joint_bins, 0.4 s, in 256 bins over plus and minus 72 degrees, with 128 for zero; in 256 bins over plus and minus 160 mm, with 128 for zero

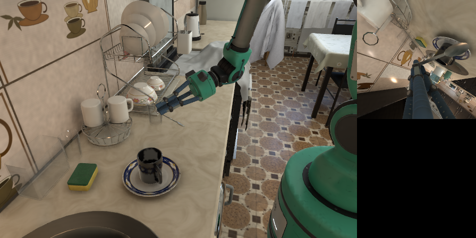R joints 49 12 34 115 85 72 -62, 567 -193 180, 72 61 -33, -34 -10 -93, 15. Torso joints 161. Camera 326 521 607, 21 -82 -53, -97 -24 0

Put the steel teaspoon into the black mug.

114 126 133 131 139 141 113 14 130
